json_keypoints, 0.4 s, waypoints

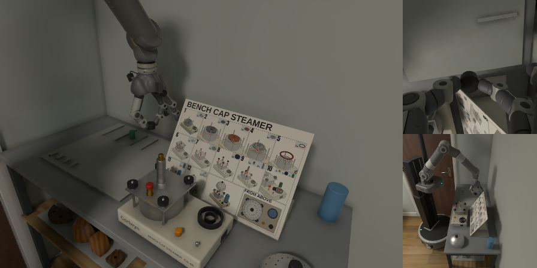R 577 225 983, 4 1 -100, 97 25 5, 24, tips 0 -25 175, 30 95 176, 0 22 177, -30 97 175. Base. Camera 282 -511 1342, 51 73 -45, 84 -54 7
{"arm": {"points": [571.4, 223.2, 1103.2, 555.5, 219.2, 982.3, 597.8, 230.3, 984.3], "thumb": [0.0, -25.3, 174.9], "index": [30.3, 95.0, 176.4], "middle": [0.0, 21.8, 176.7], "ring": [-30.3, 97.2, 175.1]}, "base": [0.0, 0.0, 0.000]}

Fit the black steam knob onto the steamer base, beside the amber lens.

{"arm": {"points": [519.2, 181.2, 1189.6, 509.3, 179.5, 1069.2, 537.4, 185.4, 1070.2], "thumb": [0.0, 3.7, 161.9], "index": [30.3, 95.5, 175.6], "middle": [0.0, -21.3, 153.6], "ring": [-30.3, 94.2, 176.1]}}
